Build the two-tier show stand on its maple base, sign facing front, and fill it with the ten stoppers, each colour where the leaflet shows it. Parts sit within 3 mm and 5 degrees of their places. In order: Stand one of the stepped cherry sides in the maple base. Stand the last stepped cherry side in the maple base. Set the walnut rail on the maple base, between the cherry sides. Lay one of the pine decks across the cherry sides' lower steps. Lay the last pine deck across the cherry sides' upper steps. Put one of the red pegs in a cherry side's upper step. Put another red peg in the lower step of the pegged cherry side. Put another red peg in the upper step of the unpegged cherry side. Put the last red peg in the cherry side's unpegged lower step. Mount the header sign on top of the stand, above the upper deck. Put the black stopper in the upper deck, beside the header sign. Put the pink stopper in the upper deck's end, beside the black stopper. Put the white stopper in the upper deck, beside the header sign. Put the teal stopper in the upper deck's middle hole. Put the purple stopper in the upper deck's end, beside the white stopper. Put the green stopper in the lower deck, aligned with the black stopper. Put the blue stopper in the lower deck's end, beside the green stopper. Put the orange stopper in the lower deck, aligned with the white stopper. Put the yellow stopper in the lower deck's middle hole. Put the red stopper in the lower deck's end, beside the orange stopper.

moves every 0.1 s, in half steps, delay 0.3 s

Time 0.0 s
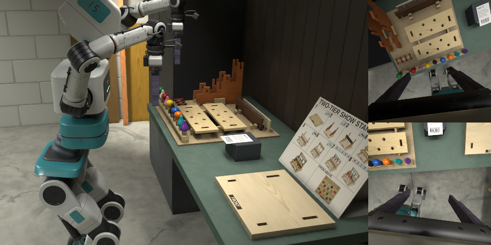C522 R475634641500600500505500400128e420583592 L493620741500600500505500400128e432576778

hold
R500496500 L500496500
R500484500e500484500 L500484500e500484500
R500468500e500468500 L500470500e500466500
R500456500e500458500 L500458500e500458500
R500450500e499456502 L500448500e501458496
R500452500e499456502 L500450500e501460496
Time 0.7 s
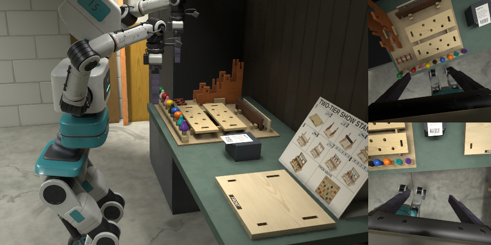C522 R475631641500600500505500400128e420581593 L493617741500600500505500400128e432574778

R500458500e500460500 L500458500e500460500
R500460500e500460500 L500460500e500460500
R500462500e500460500 L500462500e500460502
R500460500e500460500 L500462500e500460502
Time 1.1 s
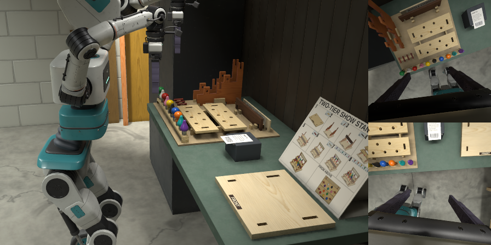C522 R475621641500600500505500400128e420572593 L493606741500600500505500400128e432565777

R500462500e500460500 L500462500e500460500
R500464500e500462498 L500464500e500460500
R500472500e501464496 L500470500e499460504
R500486500e501478496 L500484500e499474506
